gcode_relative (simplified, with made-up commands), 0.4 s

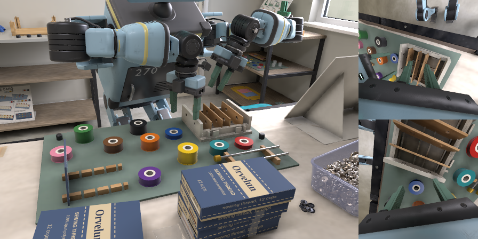R 444 -66 80, 0 1 -100, 91 41 0, 74. L 397 84 130, -6 -42 -91, 14 90 -42, 30. Base. Camera 1150 -496 454, -78 45 -44, 49 87 2

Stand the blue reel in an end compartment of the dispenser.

T1 G91 G1 X1.1 Y-19.6 Z-4.4 A0.1 B0.0 C-16.2 S73.6
